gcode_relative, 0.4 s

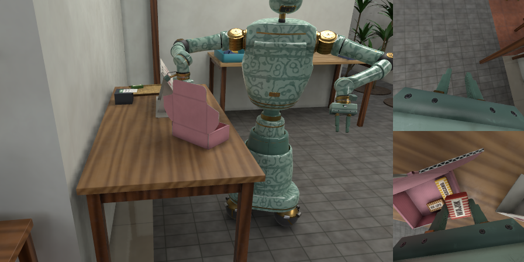R 448 -453 159, 0 0 -100, -61 -79 0, 47. L 456 306 84, 53 1 -85, 1 -100 -1, 32. Base. Camera 1889 -88 641, -90 -19 -40, -20 98 1

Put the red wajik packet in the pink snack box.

T1 G91 G1 X67.8 Y78.3 Z-19.7 A0.1 B0.0 C6.9 S43.4
